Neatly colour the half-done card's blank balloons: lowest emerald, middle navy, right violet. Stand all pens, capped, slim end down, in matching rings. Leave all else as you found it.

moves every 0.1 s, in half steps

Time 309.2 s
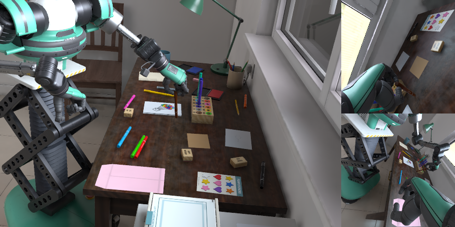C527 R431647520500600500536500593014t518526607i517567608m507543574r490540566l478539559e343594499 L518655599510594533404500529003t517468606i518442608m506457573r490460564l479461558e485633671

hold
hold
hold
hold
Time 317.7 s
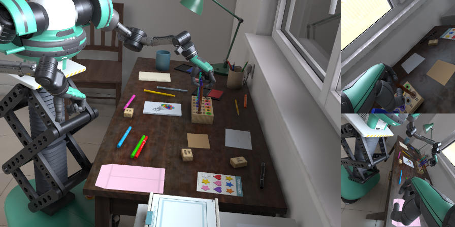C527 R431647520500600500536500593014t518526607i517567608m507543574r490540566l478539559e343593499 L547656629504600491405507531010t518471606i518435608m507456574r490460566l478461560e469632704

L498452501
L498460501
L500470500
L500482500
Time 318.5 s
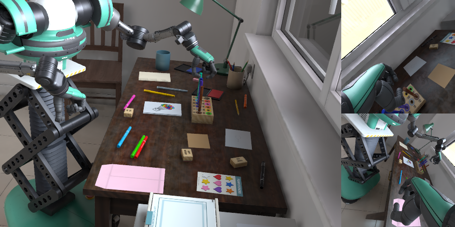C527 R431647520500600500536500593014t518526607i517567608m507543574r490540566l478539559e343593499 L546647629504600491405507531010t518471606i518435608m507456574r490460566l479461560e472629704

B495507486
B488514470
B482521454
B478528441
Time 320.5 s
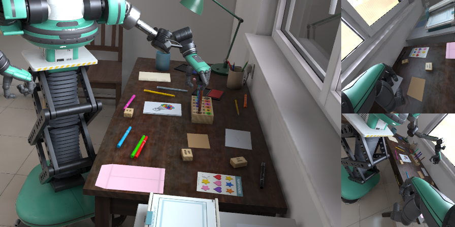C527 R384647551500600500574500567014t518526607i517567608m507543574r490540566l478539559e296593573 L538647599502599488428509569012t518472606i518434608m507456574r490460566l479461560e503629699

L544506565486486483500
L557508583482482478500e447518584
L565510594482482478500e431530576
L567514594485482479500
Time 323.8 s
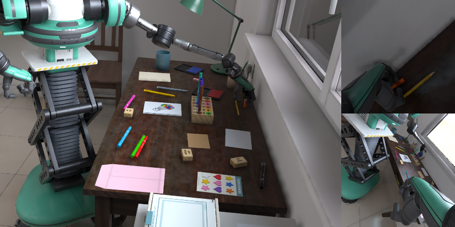C527 R384647551500600500574500567014t518526607i517567608m507543574r490540566l478539559e296594573 L603691675496600500401496517008t518470606i518437607m506456574r490460566l479461559e503626705

L511512495t500496499i501505499m500500498r500500498l500500499
L506506498t500499500i499500500m499500500r501500500l501500500
Li500498500m500500501r500500501
L500500500m500500501r500500501l500500501
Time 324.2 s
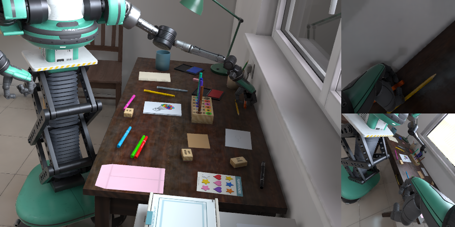C527 R384647551500600500574500567014t518526607i517567608m507543574r490540566l478539559e296594573 L605693674496600500401496517007t518469606i518438607m506456574r491460566l479461559e504626701

hold
hold
hold
L503500500
L504500499
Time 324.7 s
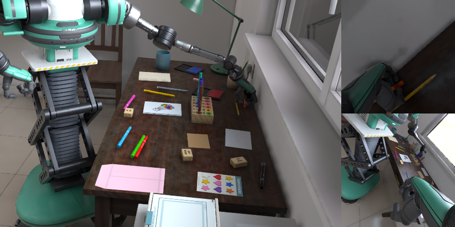C527 R384647551500600500574500567014t518526607i517567608m507543574r490540566l478539559e296594573 L605693674497600500401497517008t518470606i518436607m506456574r490460566l478461560e504626701

L506500498
L506502498
L506502498
hold
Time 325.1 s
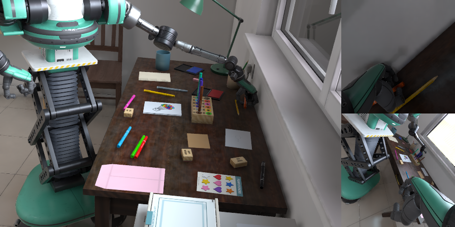C527 R384647551500600500574500567014t518526607i517567608m507543574r490540566l478539559e296594573 L606694673497600500401497517008t518470606i518436607m506456574r490460566l478461560e505626699

L502502499
L500506500500502500500
L500510500
L500510500
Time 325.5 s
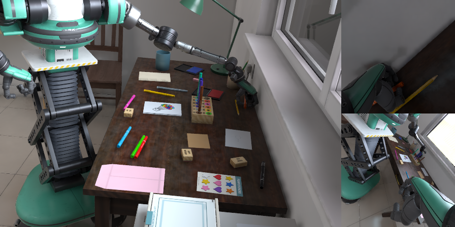C527 R384647551500600500574500567014t518526607i517567608m507543574r490540566l478539559e296594573 L606695673496600500402496517008t518470606i518436607m506456574r490460566l478461560e505626698

L500508500
L500506500
L500504500
hold
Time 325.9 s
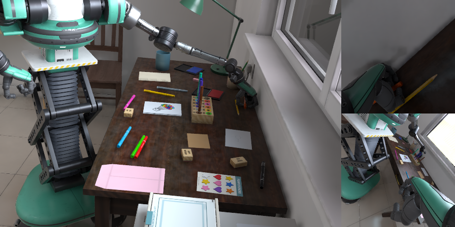C527 R384647551500600500574500567014t518526607i517567608m507543574r490540566l478539559e296594573 L606697673497600500402496517008t518470606i518436607m506456574r490460566l478461560e505627697

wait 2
L500500500
hold
L500502500
L500502500
L500502500
L500502500
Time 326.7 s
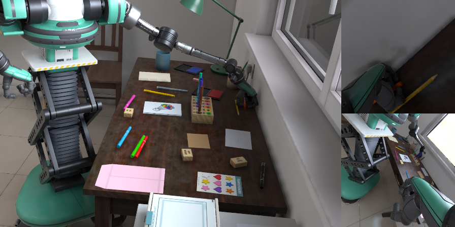C527 R384647551500600500574500567014t518526607i517567608m507543574r490540566l478539559e296594573 L606697673497600500402497517008t518470606i518436607m506456574r490460566l478461560e505627696

hold
hold
hold
hold
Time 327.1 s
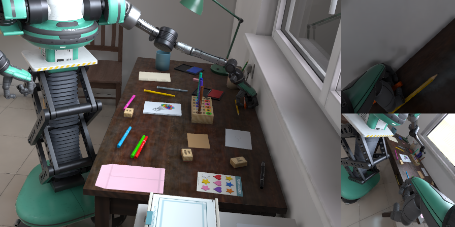C527 R384647551500600500574500567014t518526607i517567608m507543574r490540566l478539559e296594573 L606697673496600500402496517008t518470606i518436607m506456574r490460566l478461560e505626696

L500500500t500497500i500502500
Lt500495500i500504500
Li500504500
Li500505500
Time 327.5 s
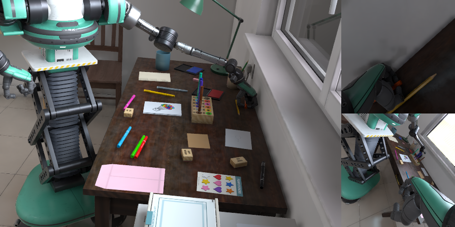C527 R384647551500600500574500567014t518526607i517567608m507543574r490540566l478539559e296594573 L606697673496600500402496517003t517466606i518439608m506456574r490460566l478461560e505626696

Lt500500501i500502500
Lt500503500i500500499l501500499
Lm500500499r500500499
Lt500501499i500501500
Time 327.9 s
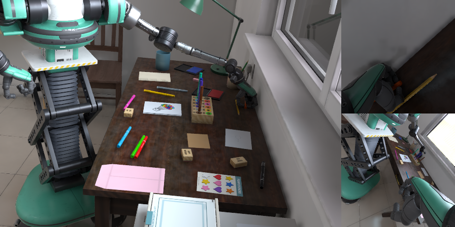C527 R384647551500600500574500567014t518526607i517567608m507543574r490540566l478539559e296594573 L606697673496600500402496517005t517468606i518440607m506456573r490460566l479461559e505627696

Lr500500499l500500499
Lm500500499r500500499
hold
hold
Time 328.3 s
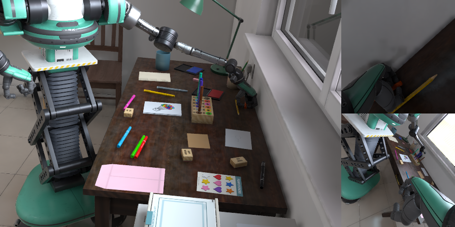C527 R384647551500600500574500567014t518526607i517567608m507543574r490540566l478539559e296594573 L607697673497600500402497517004t517467606i518441608m506456572r490460565l479461558e505627696

hold
L500480503505498497500
L499458506509498491500
L498434514513500491500t500499500
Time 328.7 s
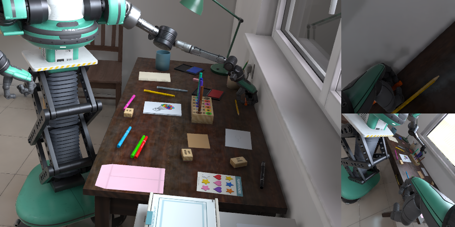C527 R384647551500600500574500567014t518526607i517567608m507543574r490540566l478539559e296594573 L607692674500600504401500517004t517467606i518441608m506456572r490460565l479461558e504626700

L492426520515500494500
L478426528518500497500
L460436533516500498500
L452440539514500500500
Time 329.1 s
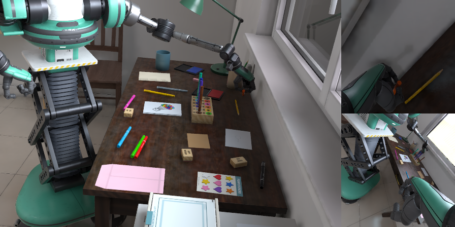C527 R384647551500600500574500567014t518526607i517567608m507543574r490540566l478539559e296594573 L601677680503599516401500517003t517467606i518441608m506456572r490460565l479461558e502620713

L453442541513500498500
L452438532513500498500
L447438518514498500500
L444434508514498500500
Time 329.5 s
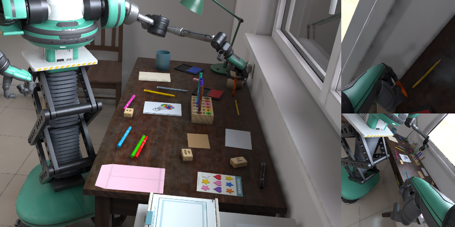C527 R384647552500600500574500567014t518526607i517567608m507543574r490540566l478539559e296594573 L591664685505597526401501517003t517467606i518441608m506456572r490460565l479461558e495618724

L445436505516500498500i500501500
L455448505514500500500
L466462504
L482480503504498502500
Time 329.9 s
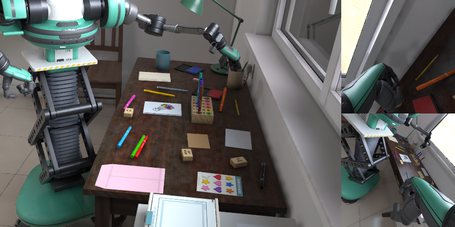C527 R384647551500600500574500567014t518526607i517567608m507543574r490540566l478539559e296594573 L582654686506594533401500517003t517467606i518441608m506457572r490460565l479461558e491619728

Lt500495500i500505500m500500502r500500502l500500501
hold
Li501505500r500500501
Lt500498500i501505499
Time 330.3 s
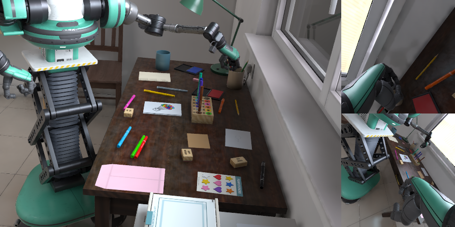C527 R384647551500600500574500567014t518526607i517567608m507543574r490540566l478539559e296594573 L582654686505594534401500516000t517462606i519446608m506457574r490460566l479461559e491619728

Lt500502500i500499500
L498512497496500501500t500508501i498490500
L495532489491502504500t500512502i498485500
L492558479481504508500
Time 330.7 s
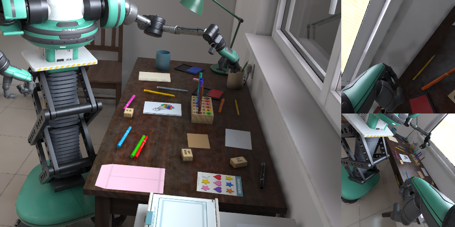C527 R384647551500600500574500567014t518526607i517567608m507543574r490540566l478539559e296594573 L582658684504595529402499517009t517470607i518436608m506456574r490460566l479461559e491620728

L491578470475506510500t500506500
L488592467471506511500t500502499
L488596469469506512500e484530492
L491586477472504513500t500500499
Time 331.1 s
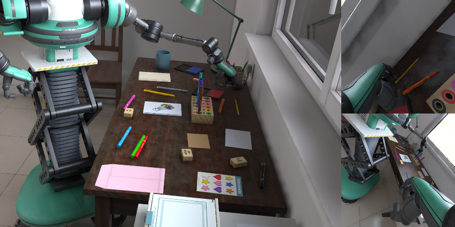C527 R384647551500600500574500567014t518526607i517567608m507543574r490540566l478539559e296594573 L579677678496599510403494522014t517474607i517433608m506456574r490460566l479461559e488626726

L495570489477504509500
L497550495486502505500
L499534498
L500516500
